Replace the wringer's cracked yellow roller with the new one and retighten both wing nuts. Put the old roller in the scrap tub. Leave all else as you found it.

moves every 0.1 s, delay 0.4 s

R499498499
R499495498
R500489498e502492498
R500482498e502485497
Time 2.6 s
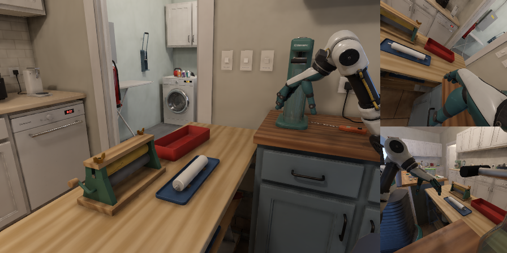C517 R586545444500600500433500574096t515488623i521606624m504606625r487607622l472604602e646562410

R501475497501500501500e502479495
R502471496501500501500e498478497
R502466496502500501500e500475499
R502465496502500501500e502472498
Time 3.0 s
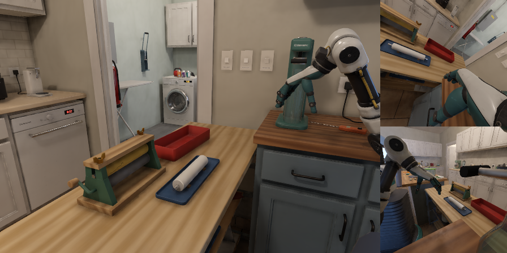C517 R586543444500600500432500574096t515488623i521606624m504606625r487607622l472604602e645561410

R502464496502500502500e506471497
R503466495e507472497
R503466495502500501500e506471497
R502466495502500501500e506471497
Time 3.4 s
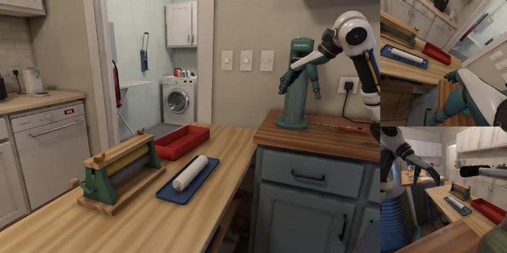C517 R587531443498600502432497574096t515488623i521606624m504606625r487607622l472604602e644552409

R501465495502500501500e506471497
R502466496501500501500e506471497
R502467496501500501500e507471497
R501471496e507473497
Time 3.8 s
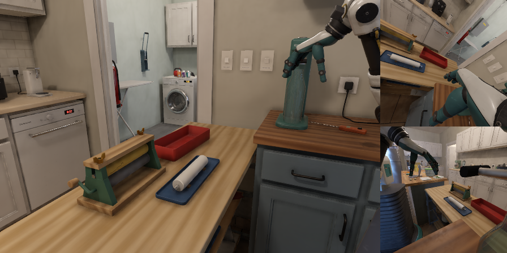C517 R589517441496600504432494574096t515488623i521606624m504606625r487607622l472604602e645541408

R500478497e511477495
R499487498501500500500e511487497
Re508495498
hold
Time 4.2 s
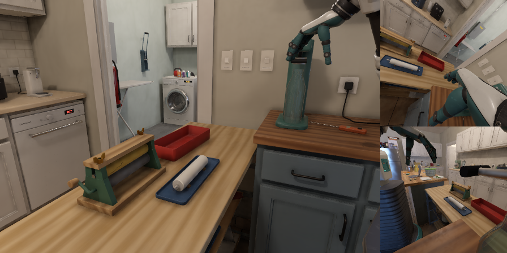C517 R590504440494600506432492573096t515488623i521606624m504606625r487607622l472604602e645529407

hold
hold
R499497498
B500500501
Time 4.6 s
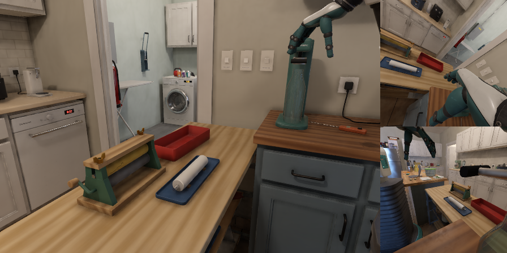C517 R590501440494600506432491573096t515488623i521606624m504606625r487607622l472604602e647523406

B501497507
B502491517
B504485528
B506479539
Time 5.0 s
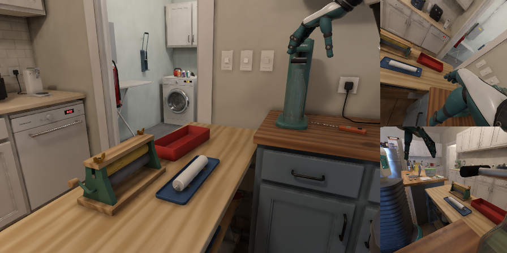C517 R590500440494600507433491573096t515488623i521606624m504606625r487607622l472604602e646524406

B508474550
B509469559
R498498499 B511466567
B512463572
